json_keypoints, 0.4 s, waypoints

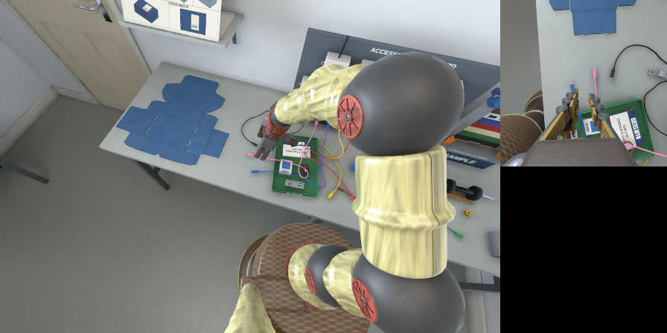R 470 170 132, 6 19 -98, 96 -28 0, 22. Base. Camera 37 196 909, 43 2 -90, 5 -100 0
{"arm": {"points": [463.5, 147.2, 250.1, 450.1, 175.6, 132.4, 490.4, 163.8, 132.5]}, "base": [0.0, 0.0, 0.000]}

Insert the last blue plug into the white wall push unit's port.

{"arm": {"points": [437.6, 178.9, 197.6, 414.5, 200.9, 80.0, 456.4, 203.8, 79.8]}, "base": [-0.1, 0.0, 0.000]}
